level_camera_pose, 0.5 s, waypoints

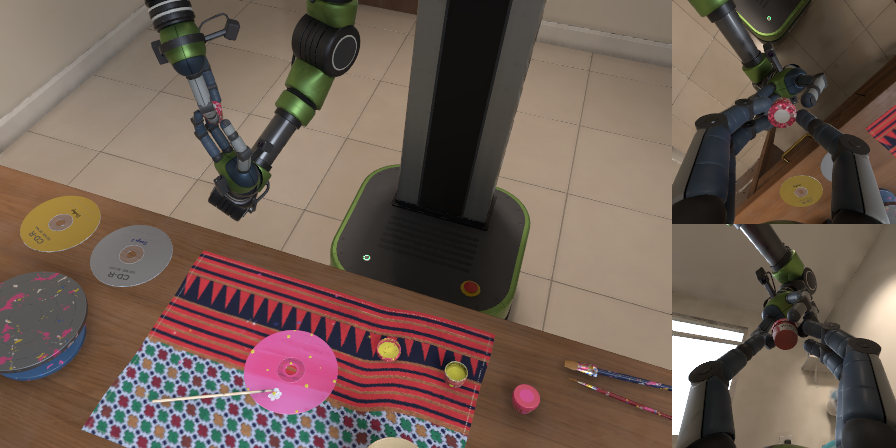R -189 610 792, -20 -98 -3, -69 12 71, 42, tips 0 -30 145, 12 29 147, -12 29 147. L -194 581 791, 17 98 8, 28 3 -96, 25, tips 0 21 145, 12 -22 147, -12 -21 147. Camera 702, 1 73 68, 100 -1 0
R453652448480402497431512571042t500500500i500500500m500500500 L451645448517598508528503404025t500500500i500500500m500500500

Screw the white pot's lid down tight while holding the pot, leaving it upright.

Ri500499500 L452645448517598508528503404009t500495499i500504499m500505499
